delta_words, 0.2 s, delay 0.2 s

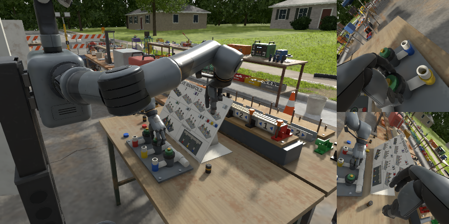R 164 296 743, 0 100 0, 1 0 100, 46, tips 17 16 124, 26 78 125, 6 78 125, -13 40 67. L -67 579 971, 0 100 2, -61 -1 80, 51, tips 17 -15 124, 27 -81 125, 6 -83 124, -13 -40 60. Base. Camera 665, 0 39 92, 100 0 0

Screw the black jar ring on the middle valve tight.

R right 0 open 1t500500500i500500500m500500500r500500500 L right 1 away 5 cw 46 tipleft 1 close 15t502474495i499515498m500515497r500499497 B500500500
